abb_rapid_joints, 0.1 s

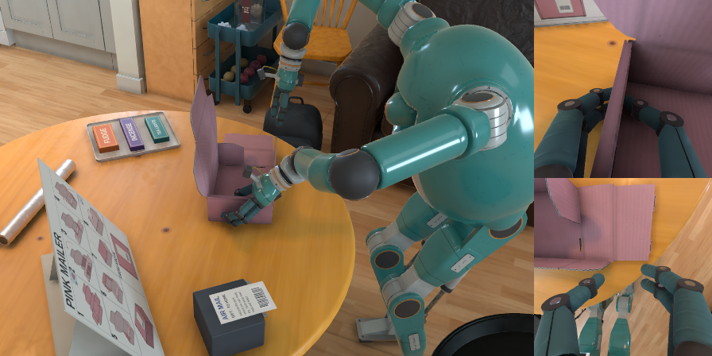R joints 129 83 -114 130 -93 53 -13, 428 -205 97, 16 14 -98, -6 -99 -16, 50, tips 0 -35 145, 12 33 146, -12 33 146. L joints 102 53 -102 114 -160 70 22, 585 119 23, 77 -1 -64, 0 -100 1, 4, tips 0 7 142, 12 -14 144, -12 -14 146. Torso joints 404. Base. Camera 640 1226 970, -10 -79 -60, -99 10 4
T_ROB_R: MoveAbsJ [128.6,82.8,-114.1,130.4,-92.7,52.7,-13.3], vmax, fine, tool0;
T_ROB_R: g_MoveTo 50.3;
T_ROB_R: Set_thumb [0.0,-34.7,145.4];
T_ROB_R: Set_index [11.5,32.5,146.3];
T_ROB_R: Set_middle [-11.5,32.9,146.3];
T_ROB_L: MoveAbsJ [102.1,52.8,-102.4,113.9,-159.8,69.8,22.0], vmax, fine, tool0;
T_ROB_L: g_MoveTo 3.9;
T_ROB_L: Set_thumb [0.0,7.0,142.0];
T_ROB_L: Set_index [11.5,-13.7,144.1];
T_ROB_L: Set_middle [-11.5,-14.4,146.4];
Set_torso [403.7];
Set_base [0.0,0.0,0.0];

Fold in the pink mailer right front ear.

T_ROB_R: MoveAbsJ [125.9,81.8,-117.0,129.8,-93.1,49.0,-14.2], vmax, fine, tool0;
T_ROB_R: g_MoveTo 50.0;
T_ROB_R: Set_thumb [0.0,-34.1,145.5];
T_ROB_R: Set_index [11.5,32.9,146.2];
T_ROB_R: Set_middle [-11.5,33.0,146.4];
T_ROB_L: MoveAbsJ [99.9,52.0,-103.1,112.5,-163.8,69.4,24.1], vmax, fine, tool0;
T_ROB_L: g_MoveTo 0.0;
T_ROB_L: Set_thumb [0.0,-2.7,137.5];
T_ROB_L: Set_index [11.5,-7.6,142.9];
T_ROB_L: Set_middle [-11.5,0.8,141.4];
Set_torso [402.3];
Set_base [0.1,0.0,0.0];
